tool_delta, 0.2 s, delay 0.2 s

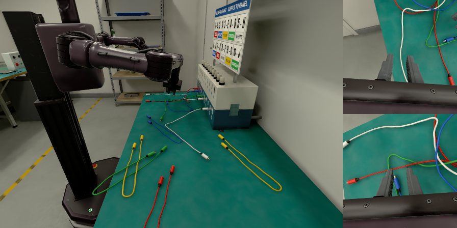R -6 369 1021, -7 80 60, 97 20 -16, 24. L -81 310 1213, 54 82 -18, -32 0 -95, 24. Base. Camera 449, -1 46 89, 100 2 0

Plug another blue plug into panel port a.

R472488511515494477500 L500500500 B500500500
